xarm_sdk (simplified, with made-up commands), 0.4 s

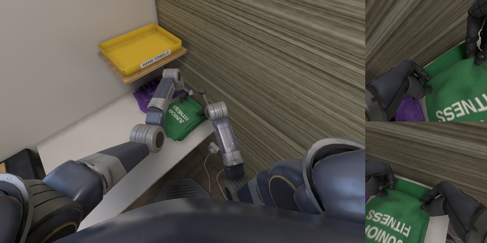R 498 -147 888, 23 49 -84, 58 -76 -29, 0, tips 16 37 125, 21 52 126, 7 53 126, -12 47 122, -28 49 109. L 612 -69 879, -8 17 -98, -63 75 18, 15, tips 14 -30 125, 21 -58 126, 4 -62 125, -12 -59 122, -28 -63 109. Base. Head -6 60. Camera 99 -8 1510, 50 -5 -87, -11 -99 0
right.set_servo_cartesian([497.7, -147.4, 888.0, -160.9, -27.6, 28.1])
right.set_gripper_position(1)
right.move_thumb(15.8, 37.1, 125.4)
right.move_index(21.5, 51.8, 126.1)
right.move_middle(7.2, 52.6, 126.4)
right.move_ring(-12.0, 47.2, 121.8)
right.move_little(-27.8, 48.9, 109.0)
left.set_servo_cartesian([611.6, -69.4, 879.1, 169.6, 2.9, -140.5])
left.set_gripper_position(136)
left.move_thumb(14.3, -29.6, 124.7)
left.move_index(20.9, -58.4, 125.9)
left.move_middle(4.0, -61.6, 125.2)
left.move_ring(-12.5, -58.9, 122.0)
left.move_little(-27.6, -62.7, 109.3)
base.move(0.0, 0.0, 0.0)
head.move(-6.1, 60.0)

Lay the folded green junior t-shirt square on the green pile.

right.set_servo_cartesian([497.9, -147.4, 887.7, -160.9, -27.6, 28.1])
right.set_gripper_position(0)
right.move_thumb(22.3, 85.4, 95.8)
right.move_index(18.4, 24.2, 111.9)
right.move_middle(4.9, 37.9, 118.3)
right.move_ring(-12.0, 47.1, 121.7)
right.move_little(-27.8, 48.8, 108.9)
left.set_servo_cartesian([607.7, -65.7, 876.6, 167.0, 3.0, -140.6])
left.set_gripper_position(0)
left.move_thumb(15.1, -38.4, 124.9)
left.move_index(21.0, -49.6, 125.8)
left.move_middle(4.0, -53.7, 125.4)
left.move_ring(-12.5, -49.2, 121.1)
left.move_little(-27.7, -54.5, 109.3)
